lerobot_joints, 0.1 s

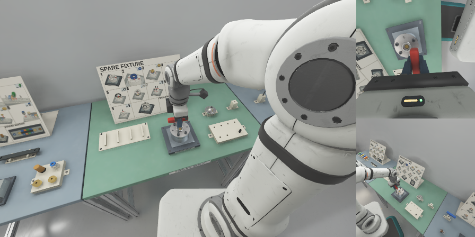R joints -24 0 127 0 53 105, 387 146 1016, -1 0 -100, -99 -17 1, 17. Torso joints 462. Camera 1 150 1489, 65 0 -76, 0 -100 0
{"j1.pos": -24.1, "j2.pos": 0.4, "j3.pos": 126.5, "j4.pos": -0.1, "j5.pos": 53.4, "j6.pos": 104.5, "grip.pos": 16, "t1.pos": 461.6}

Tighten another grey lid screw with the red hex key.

{"j1.pos": -24.2, "j2.pos": 0.3, "j3.pos": 126.7, "j4.pos": 0.0, "j5.pos": 53.3, "j6.pos": 115.7, "grip.pos": 0, "t1.pos": 461.5}
